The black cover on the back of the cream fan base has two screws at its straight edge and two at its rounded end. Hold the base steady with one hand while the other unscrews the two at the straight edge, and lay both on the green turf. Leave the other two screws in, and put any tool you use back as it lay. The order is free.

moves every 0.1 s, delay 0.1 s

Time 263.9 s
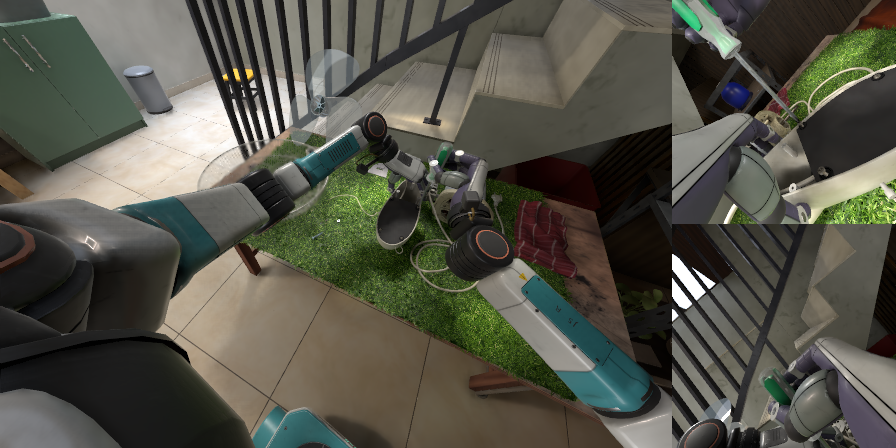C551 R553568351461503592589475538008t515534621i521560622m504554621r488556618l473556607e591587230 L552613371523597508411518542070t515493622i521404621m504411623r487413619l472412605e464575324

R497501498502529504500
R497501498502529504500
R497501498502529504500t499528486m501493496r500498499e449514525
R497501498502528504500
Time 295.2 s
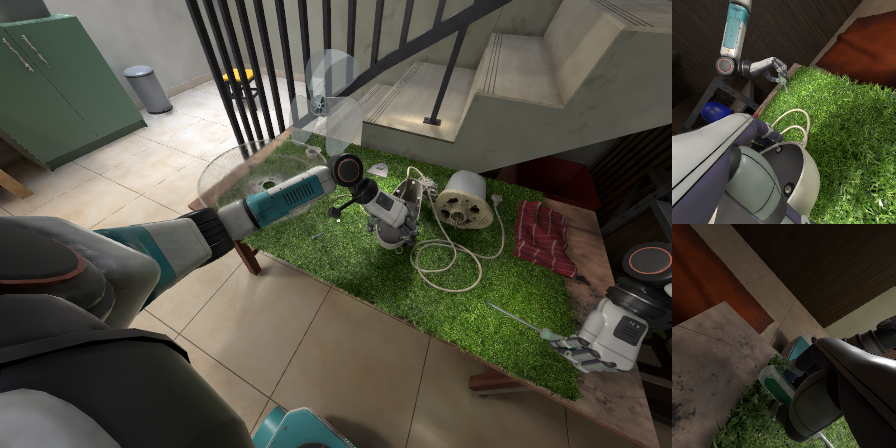C551 R620632272488599505450499413006t516535620i522558622m505554620r488555618l472556607e616553223 L536620339523597507414517548093t515510622i522397619m504395623r487394619l472399599e435586312

hold
Ri499487496m500494497 Lr501505502
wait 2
Lr500506502
hold
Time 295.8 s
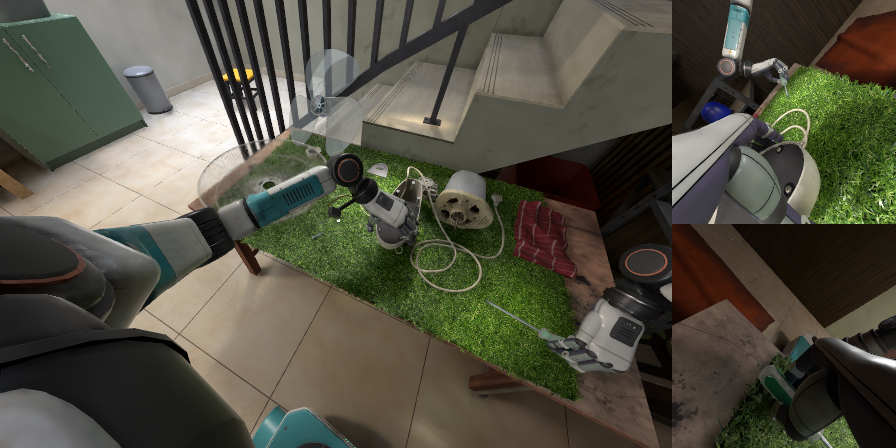C551 R620632272489599505450499413006t516535620i520559622m504554620r488554618l472556607e616553223 L536620339523597507414517548093t515510622i522397619m504395623r488394619l472399599e435586312

hold
R500499500
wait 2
R500500500t501523490i500487496m501495498 Lt500497499i500503501m500503499r500502501l500502501
R499501500t501517493i500491497m501496498r500498499 Lt500495500i500504502m500504500r500501500l500503502
Rt500506498i500497499m500499499r500499500 Lt500495500m500504500r500501500
Rt501500500i500501500m499500500r500501500 Lt500494500m500505500
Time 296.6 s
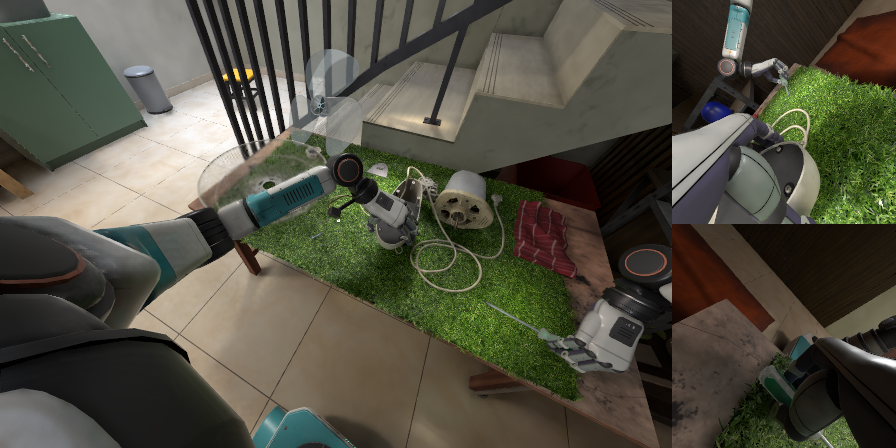C551 R620633272489599505450499413007t516535621i521559622m504554620r487555618l472556607e616554223 L536620339523597507414517548091t515505622i521400620m504399623r487393619l472401600e435586312

Rm499500500l500501500 Li500502501l500503501
Rt500500499i500501501m500501500r500501500l500502500 Lt500496500i500504501m500499500l500503502
Rt500500499i500502500r500501500 Lt500495500i500504501l500502501
Rt500498499i499503500m500503500r500503500l500504500 Lt500499500i499500500m500501500
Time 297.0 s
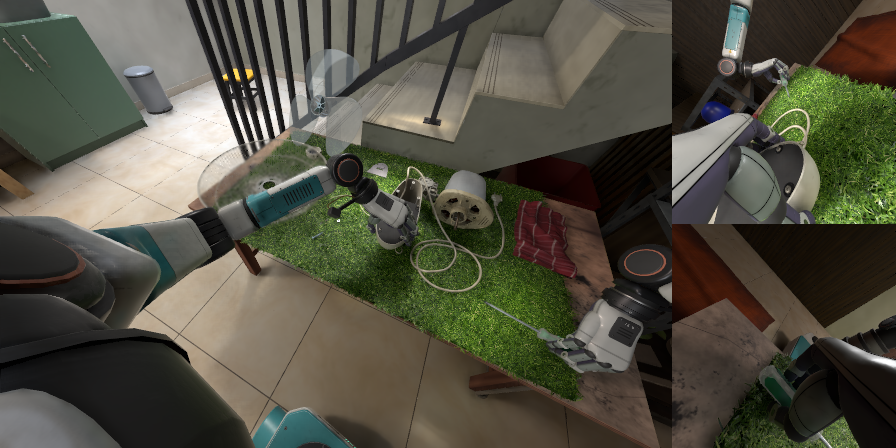C551 R620633272489599505450499413011t516533621i521561622m504555620r487556618l473557607e616554223 L536620339523597507414517548085t515501622i522403621m504399623r487393619l472404601e435586312

Rt500493500i499509500m500509501r500509500l500506500 Lt500491501i499502501m500504501r500503501l500502501
Rt499489501i500513500m500514502r500510500l500510500 Lt500484501i499507502m500507501r500504501
Rt499489501i501512500m500515502r500514501l500515500 Lt501479500i500510502m500507500r500505502
Ri501506500m500510501r500511501 Lr500505502
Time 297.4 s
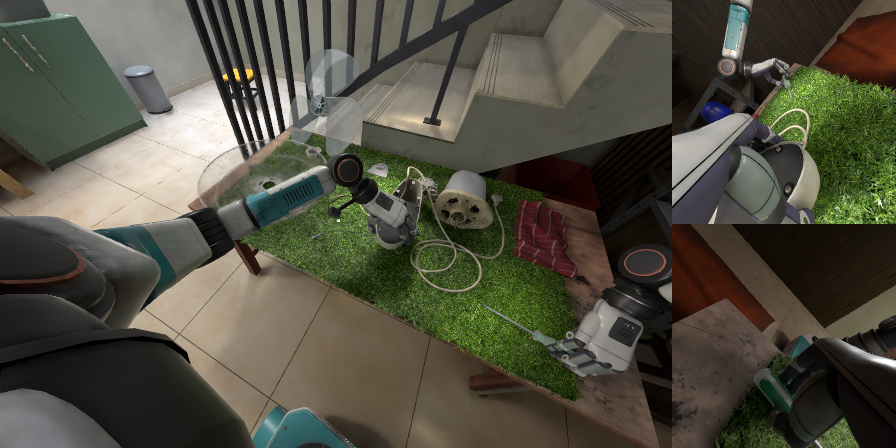C551 R620632272489599505450499413034t515522621i520574623m504569622r487568619l472568608e616554223 L536620339523597507414517548082t515499622i521404621m504401623r487393619l472406602e435586312

Rt500497501r500508501l500509499 L500501501500500500500t500480499i500509502m500507500l500501500
Ri500499500m500502500 Lr500506502
hold
R500499500t500501500
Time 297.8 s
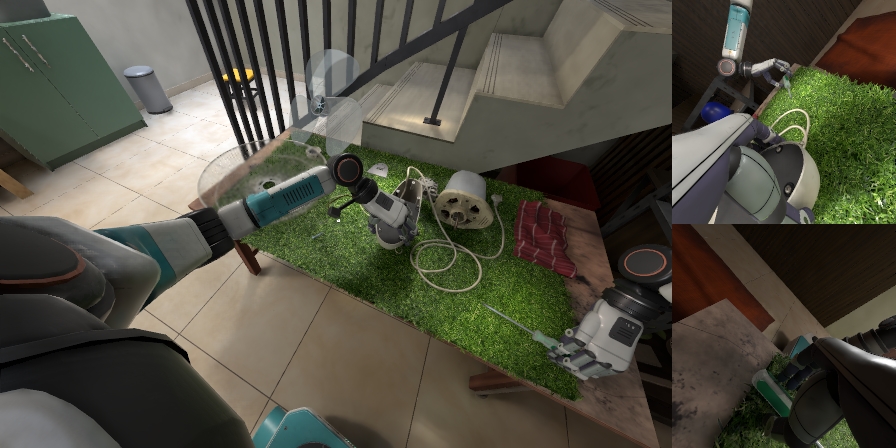C551 R620632272489599505450499413040t515519622i521575623m504574622r487575620l472577607e616554223 L536620339523597507414517549081t515499622i522404621m504401623r487394619l472407603e435586312

R500495500
R500491500
R500487500
R500485500
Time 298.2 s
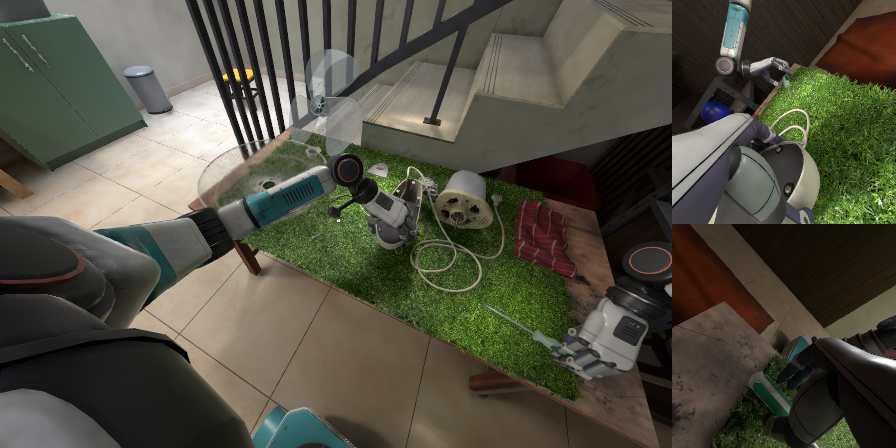C551 R620630272489599505450499413040t515520622i521575623m504575622r487575620l472577607e616553223 L536620339523597507414517549081t515499622i522404621m504401623r487394619l472407602e435586312

R500480500
R499476500
R499477500
R500483500e504489497
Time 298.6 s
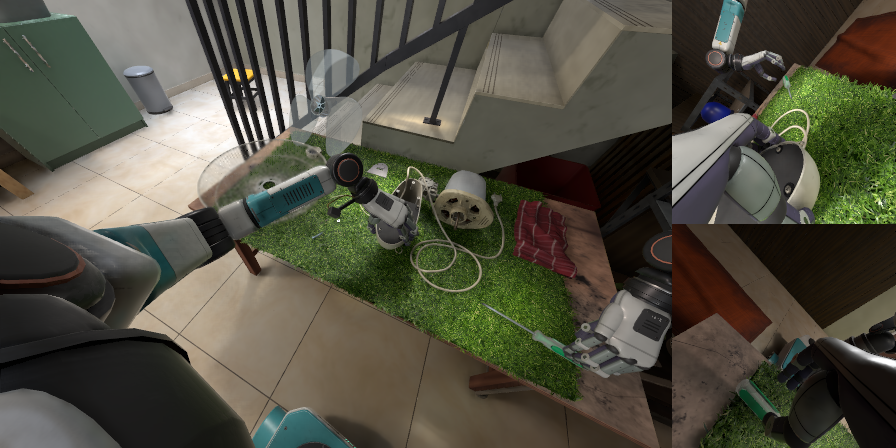C551 R620621272489599505450499413040t515520622i521575623m504575622r487575620l472577607e618549220 L536620339523597507414517549081t515499622i522405621m504402623r487394619l472407602e435586312

R501490500
hold
Lt499479499r501504501
hold
R499500500
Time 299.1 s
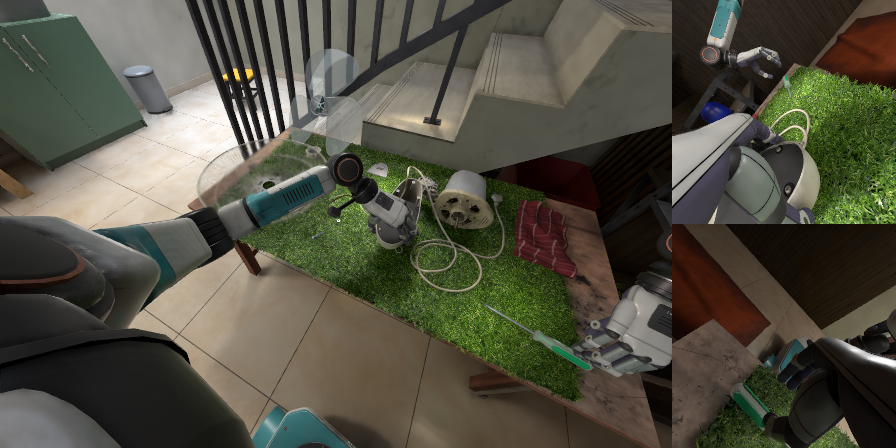C551 R620617272489599505450499413040t515520622i521575623m504575622r487575620l472577607e619546219 L536619339523597507414517549081t515499622i522404621m504402623r488394619l472407602e435586312

hold
Rt500499500i500502500
Rt500493501i499509500m501492497r500496499l500499500
Rt499482502i497519499m501479488r501481492l502487500
Rt500475500i496524496m502467473r502468479l506469491
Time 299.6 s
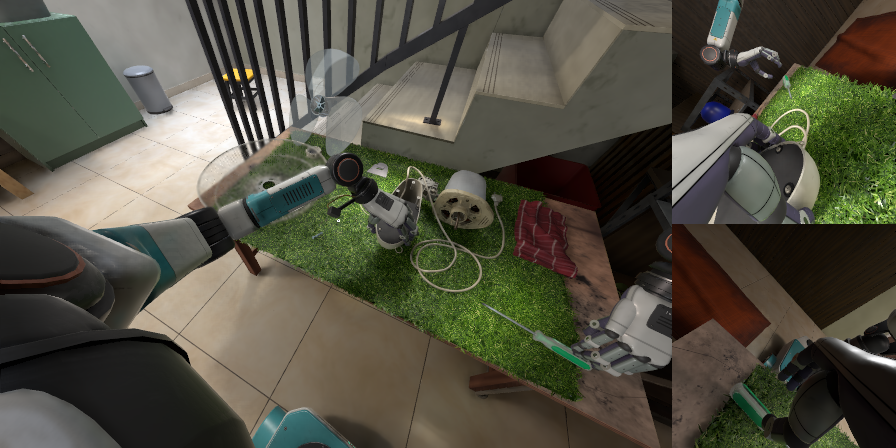C551 R620617272489599505450499413044t515516623i520581623m504570621r487573619l473576607e619546219 L536619339523597507414517549081t515499622i522404621m504402623r488394619l472407602e435586312

Rt500477499i496519496m502474473r503464466l508462475
Rm501485482r503476468l506472468
Rt500494499m501494492l504487476
Rm500497493l502496486
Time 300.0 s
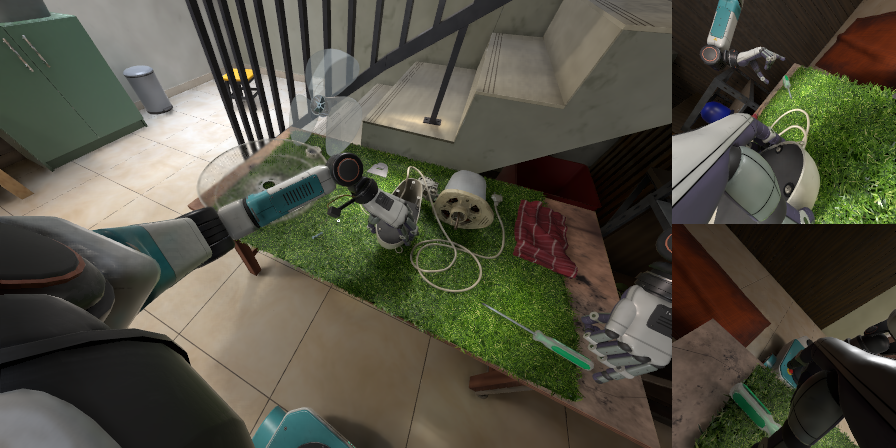C551 R620617272489599505450499413065t515490622i516603619m506538592r491532581l480534578e619546219 L536619339523597507414517549081t515499622i522404621m504402623r488394619l472407602e435586312

Rr500499497l502499495
R500502503l502499496
R501507510
R502512516
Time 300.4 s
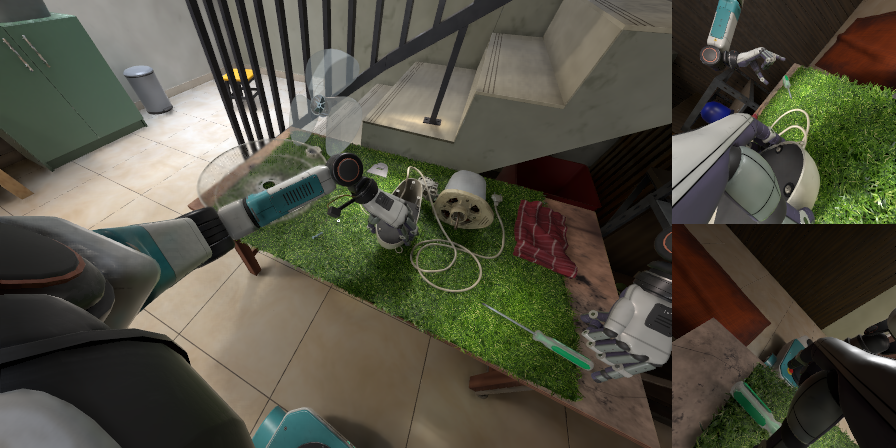C551 R620619274489599505450499413065t515490622i516603619m506537587r491531578l481532572e618547222 L536619339523597507414517549081t515499622i522404621m504402623r488394619l472407602e435586312

R503515521l501500499
R503517520
R502516515
R502514508
